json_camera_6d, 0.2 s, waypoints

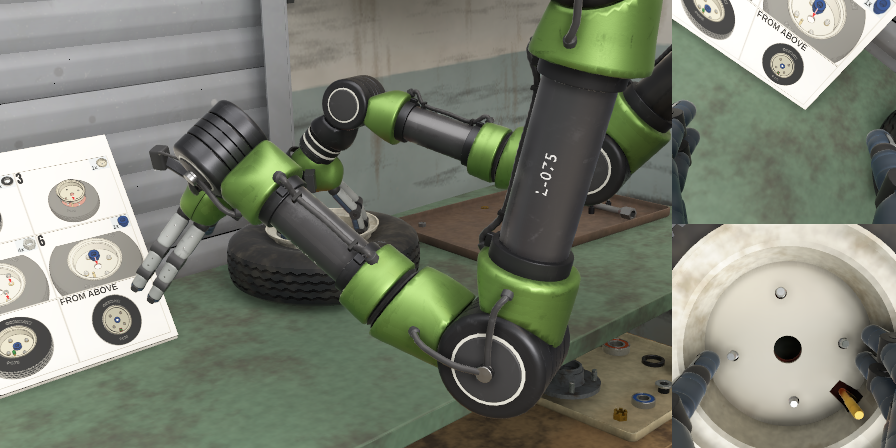R -24 16 1453, 9 84 53, 99 -2 -12, 109, tips 0 -61 148, 12 67 147, -12 64 148. L -191 37 1134, -45 66 60, 36 -48 80, 126, tips 0 75 146, 12 -74 146, -12 -74 146. Base. Camera 505, -4 -96 -29
{"right": {"position": [-0.024, 0.016, 1.453], "rotation": [0.090, -0.535, 0.840, 0.992, -0.024, -0.121], "gripper": 0.109, "thumb": [0.000, -0.061, 0.148], "index": [0.012, 0.067, 0.147], "middle": [-0.012, 0.064, 0.148]}, "left": {"position": [-0.191, 0.037, 1.134], "rotation": [-0.816, -0.577, 0.026, 0.364, -0.478, 0.799], "gripper": 0.126, "thumb": [0.000, 0.075, 0.146], "index": [0.012, -0.074, 0.146], "middle": [-0.012, -0.074, 0.146]}, "base": [0.000, 0.000, 0.000]}

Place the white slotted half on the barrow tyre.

{"right": {"position": [-0.024, 0.017, 1.453], "rotation": [0.090, -0.536, 0.840, 0.992, -0.023, -0.121], "gripper": 0.126, "thumb": [0.000, -0.088, 0.135], "index": [0.012, 0.084, 0.139], "middle": [-0.012, 0.090, 0.134]}, "left": {"position": [-0.190, 0.037, 1.133], "rotation": [-0.816, -0.577, 0.026, 0.364, -0.478, 0.799], "gripper": 0.126, "thumb": [0.000, 0.074, 0.146], "index": [0.012, -0.074, 0.146], "middle": [-0.012, -0.073, 0.147]}, "base": [0.000, 0.000, 0.000]}
